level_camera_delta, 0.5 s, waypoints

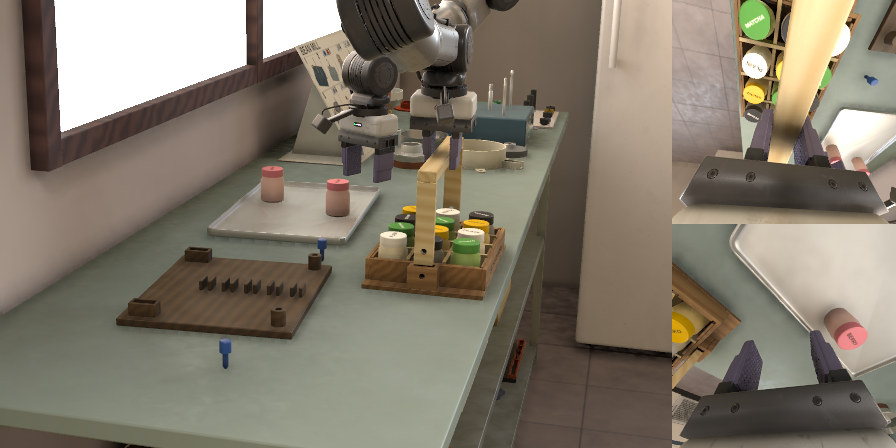R 62 434 1922, 0 100 1, -73 -1 69, 60. L 171 363 1704, 2 100 6, -97 0 26, 27. Base. Camera 539, 0 27 96, 100 -2 0

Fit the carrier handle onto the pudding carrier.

R500500500 L500509500500500500473 B500500500
